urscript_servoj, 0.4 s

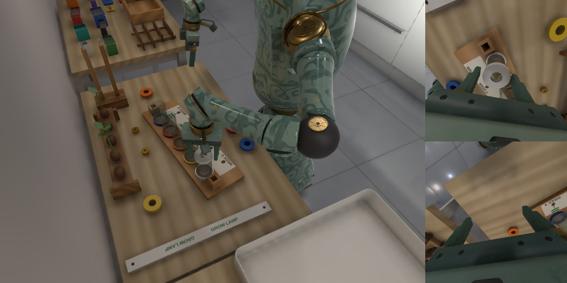R joints 104 42 -105 129 104 -92 112, 402 -143 141, 14 2 -99, -8 100 1, 110. L joints 72 79 -73 122 111 -101 -28, 394 370 118, 0 0 -100, 98 -21 0, 66. Torso joints 279. Base. Camera 422 918 821, -7 -65 -76, -99 12 -1
servoj([1.8149, 0.7245, -1.8339, 2.2551, 1.8144, -1.6091, 1.9595]) # right
rq_move(0) # right
servoj([1.2576, 1.3753, -1.2803, 2.1228, 1.9361, -1.7581, -0.4970]) # left
rq_move(102) # left
set_torso([0.279])
set_base([0.000, 0.000, 0.0000])

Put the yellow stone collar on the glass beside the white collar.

servoj([1.8147, 0.7242, -1.8339, 2.2543, 1.8146, -1.6090, 1.9590]) # right
servoj([1.3038, 1.3722, -1.2559, 2.1051, 2.0147, -1.8308, -0.4842]) # left
rq_move(70) # left
